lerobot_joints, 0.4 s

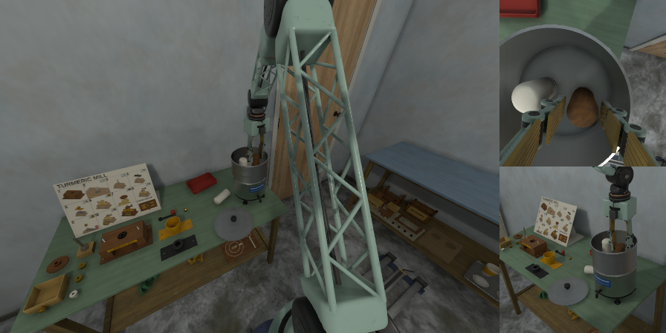R joints 19 37 95 0 48 155, 796 -265 1041, 0 0 -100, 11 -99 0, 61. Torso joints 143. Camera 58 169 1588, 71 -38 -59, -47 -88 0
{"j1.pos": 19.0, "j2.pos": 37.4, "j3.pos": 94.6, "j4.pos": -0.2, "j5.pos": 47.9, "j6.pos": 154.7, "grip.pos": 35, "t1.pos": 143.1}

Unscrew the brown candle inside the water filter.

{"j1.pos": 19.0, "j2.pos": 37.3, "j3.pos": 94.8, "j4.pos": -0.3, "j5.pos": 47.7, "j6.pos": 168.2, "grip.pos": 35, "t1.pos": 143.1}
